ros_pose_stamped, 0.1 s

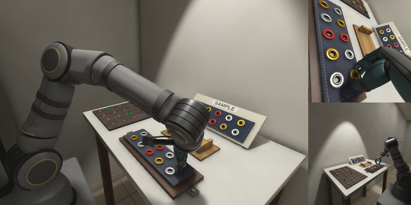R 383 -198 28, 1 0 -100, 76 65 1, 20, tips 12 21 104, 18 54 106, 3 54 105. Base. Camera 106 -458 359, 54 75 -38, 81 -58 0
pose: {position: {x: 0.3826, y: -0.1985, z: 0.0283}, orientation: {x: 0.421, y: 0.907, z: 0.002, w: 0.004}}
gripper: {position: 0.0200}
thumb: {thumb_x: 0.0124, thumb_y: 0.0215, thumb_z: 0.1044}
index: {index_x: 0.0175, index_y: 0.0542, index_z: 0.1056}
middle: {middle_x: 0.0031, middle_y: 0.0539, middle_z: 0.1053}
base: {forward: 0.0000, left: 0.0000, turn_left: 0.000}

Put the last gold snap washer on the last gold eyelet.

pose: {position: {x: 0.3822, y: -0.1983, z: 0.0267}, orientation: {x: 0.421, y: 0.907, z: 0.001, w: 0.002}}
gripper: {position: 0.0228}
thumb: {thumb_x: 0.0124, thumb_y: 0.0201, thumb_z: 0.1044}
index: {index_x: 0.0175, index_y: 0.0567, index_z: 0.1055}
middle: {middle_x: 0.0031, middle_y: 0.0553, middle_z: 0.1052}
base: {forward: 0.0000, left: 0.0001, turn_left: 0.000}
